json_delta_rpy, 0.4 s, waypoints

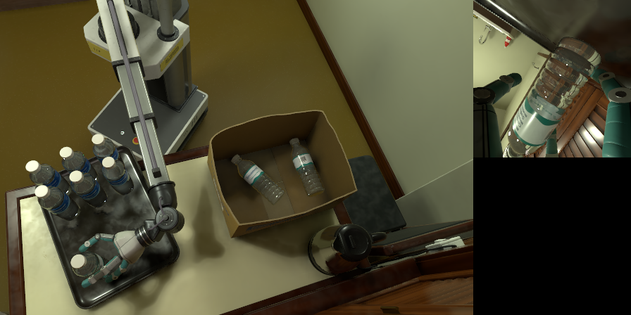R 827 497 89, 85 -49 -20, 49 87 -4, 127, tips 0 -62 146, 66 39 147, -66 37 147. Camera 764 809 1090, -40 -11 -91, -47 88 9

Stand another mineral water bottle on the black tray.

{"arm": {"position": {"x": 0.1, "y": 0.2, "z": 13.6}, "rotation": {"roll": -0.1, "pitch": -0.2, "yaw": 0.0}, "thumb": {"thumb_x": 0.0, "thumb_y": 1.1, "thumb_z": 0.0}, "index": {"index_x": 0.6, "index_y": -0.7, "index_z": 0.1}, "middle": {"middle_x": -0.1, "middle_y": 1.0, "middle_z": -0.4}}}
